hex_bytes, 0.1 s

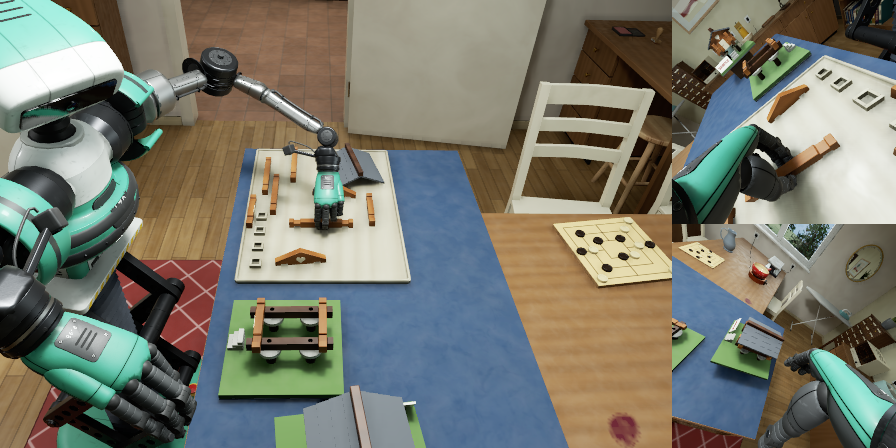R -204 514 309, 0 100 0, 99 0 -13, 96, tips 15 -12 123, 21 106 124, 4 106 125, -13 107 122, -28 104 102. L -14 891 1064, 0 100 0, -3 0 100, 13, tips 15 -32 126, 24 -59 126, 6 -60 127, -10 -40 66, -22 -39 60. Base. Camera 915, 2 64 76, 100 -3 0

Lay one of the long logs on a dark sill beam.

8008008008008008000008008008008008008008008008008008008008008008007FF8047A8800800800FFF8067A97E47F68237F48018287F08007FA7E58058027F0800800800
